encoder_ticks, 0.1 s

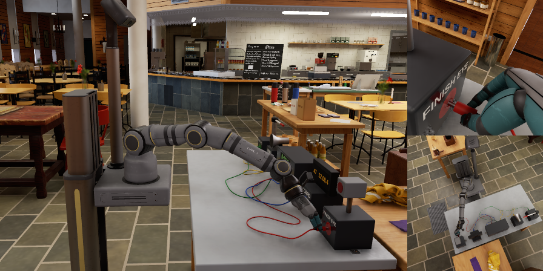R joints 30 71 7 44 -53 33 108, 655 -361 48, 50 -1 -87, -1 -100 0, 1, tips 12 30 103, 13 50 105, 5 38 53. Torso joints 525. Base. Camera 208 -1354 588, 7 97 -23, 100 -7 2
2386,2854,2123,2545,1447,2425,3279,1,12,30,103,13,50,105,5,38,53,525,0,0,2048

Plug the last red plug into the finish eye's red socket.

2381,2843,2100,2577,1434,2375,3331,0,19,65,81,21,14,81,5,38,53,525,0,0,2048
